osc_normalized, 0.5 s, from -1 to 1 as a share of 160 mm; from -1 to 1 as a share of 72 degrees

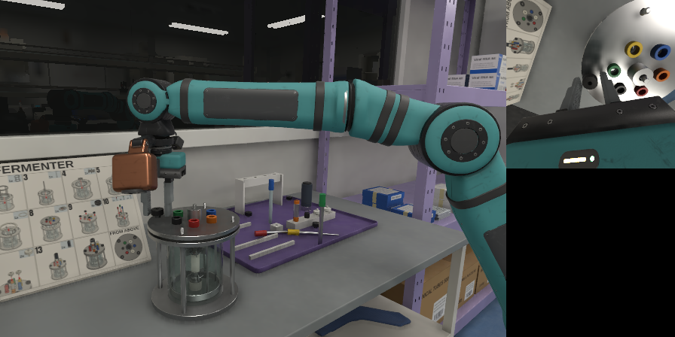R 683 565 990, 1 0 -100, -67 -74 -1, 34. Base. Camera 18 842 1212, 77 -61 -19, -62 -78 2

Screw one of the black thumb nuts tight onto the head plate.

[-0.001, -0.001, -0.006, 0.001, -0.003, -0.293, 1.00, 0.000, 0.000, 0.000]
